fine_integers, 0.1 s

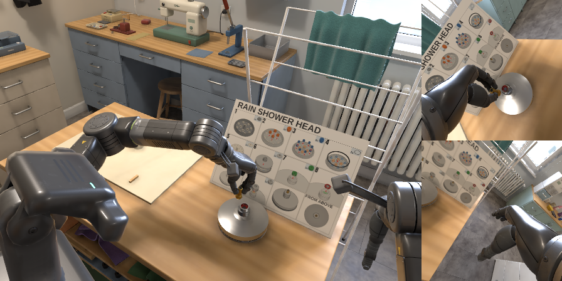R 558 -278 254, 0 0 -100, 97 24 0, 96, tips 15 -12 123, 21 106 124, 4 106 125, -13 107 122, -28 104 102. L 563 64 133, -1 0 -100, -95 31 1, 6, tips 15 -36 124, 23 -57 125, 6 -57 125, -10 -41 59, -22 -41 53. Base. Camera 61 -323 748, 57 58 -58, 73 -68 3
55766,-27753,25367,-19406,-24678,18,9600,1495,-1204,12306,2111,10564,12424,395,10632,12533,-1254,10668,12163,-2815,10435,10223,56312,6352,13286,18472,-25317,-160,624,1491,-3559,12414,2342,-5696,12550,569,-5670,12537,-968,-4122,5853,-2161,-4054,5332,0,0,0

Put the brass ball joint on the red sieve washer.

55742,-27757,25382,-19411,-24688,27,9600,1492,-1200,12307,2112,10562,12425,393,10631,12533,-1256,10666,12164,-2816,10434,10224,57137,4590,11969,18049,-25666,-64,0,1406,-4068,12309,2310,-5447,12484,651,-5439,12400,-969,-4199,5769,-2134,-4057,5326,-9,-7,-2
